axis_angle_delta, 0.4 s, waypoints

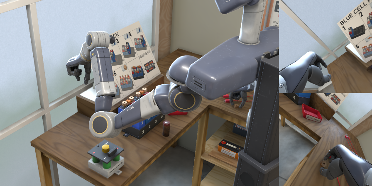R 352 -429 18, -1 0 -100, 96 28 0, 16, tips 15 25 124, 15 69 126, 7 44 75, -10 40 66, -21 39 59. L 547 333 324, 0 0 -100, -97 -26 0, 14, tips 15 -26 125, 15 -67 125, 6 -44 74, -10 -40 66, -22 -39 59. Base. Camera -666 954 1085, 68 -51 -52, -60 -80 1

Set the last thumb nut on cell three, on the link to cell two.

right position: 0.0 0.0 -0.3; rotation: -0.85 -0.52 -0.05 0.1; gripper: 1.5; thumb: 0.0 0.2 0.0; index: 0.0 -0.3 0.0; middle: 0.0 0.0 0.0; ring: 0.0 0.1 -0.1; little: -0.1 0.0 -0.1
left position: 0.0 0.0 0.0; thumb: 0.0 0.0 0.0; index: 0.0 0.0 0.0; middle: 0.0 0.0 0.0; ring: 0.0 0.0 0.0; little: 0.0 0.0 -0.1
base: 0.0 0.0 0.0
